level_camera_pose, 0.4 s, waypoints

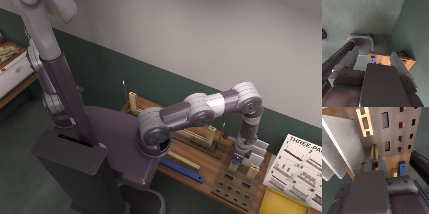R 348 1154 584, 0 100 0, -50 0 -87, 19. L -492 1072 890, 0 100 -1, 49 1 87, 94. Base. Camera 1276, -1 78 62, 100 2 0
R587788396500600500450500413019 L377768473500600499549501587094 B500500500

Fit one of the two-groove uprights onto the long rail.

R587786396500600500450500413000
